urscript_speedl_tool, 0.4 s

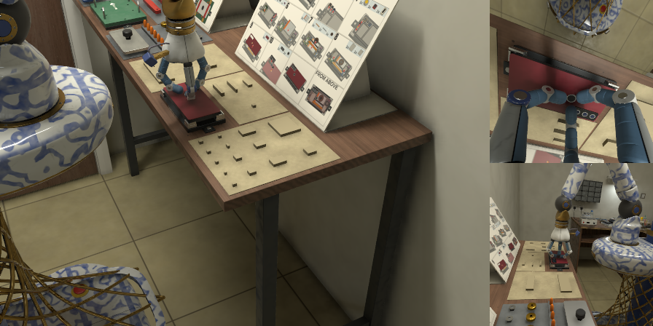R -136 604 1070, 1 100 -1, -29 1 96, 18, tips 0 -17 132, 15 8 132, -15 8 132. Base. Camera 1436, -1 60 80, 100 2 0

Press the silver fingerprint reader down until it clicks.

speedl(in_tool([0.000, 0.000, -0.002, 0.00, 0.00, 0.00]), a=5)
rq_move(248)
set_thumb([0.000, 0.013, 0.000])
set_index([-0.012, -0.006, 0.000])
set_middle([0.012, -0.006, 0.000])
set_base([0.000, 0.000, 0.000])
